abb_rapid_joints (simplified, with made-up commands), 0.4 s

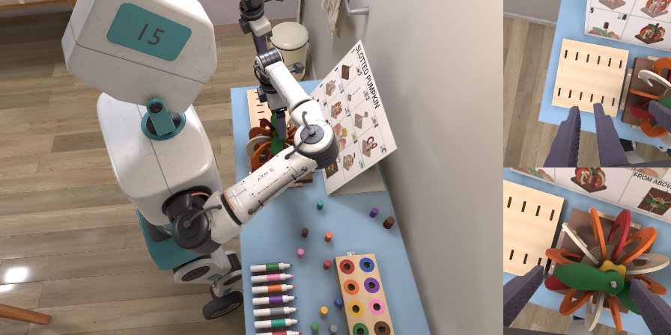R joints 105 -4 -98 86 -79 83 -81, 403 91 202, 9 -1 -100, -18 -98 0, 118. L joints 109 59 -86 109 -80 101 -129, 444 281 304, 14 0 -99, 0 -100 0, 19. Torso joints 392. Base. Camera 83 -537 1138, 16 47 -87, 91 -41 -6
T_ROB_R: MoveAbsJ [105.0,-3.6,-97.8,85.9,-79.3,83.2,-81.3], v10, fine, tool0;
T_ROB_R: g_MoveTo 118.0;
T_ROB_L: MoveAbsJ [108.8,59.0,-86.1,108.7,-80.2,100.6,-129.1], v10, fine, tool0;
T_ROB_L: g_MoveTo 19.0;
Set_torso [391.6];
Set_base [0.0,0.0,0.0];

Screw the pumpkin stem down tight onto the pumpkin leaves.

T_ROB_R: MoveAbsJ [107.4,-3.5,-96.7,85.2,-76.9,84.6,-82.1], v60, fine, tool0;
T_ROB_L: MoveAbsJ [108.8,59.0,-86.1,108.6,-80.2,100.7,-129.2], v10, fine, tool0;
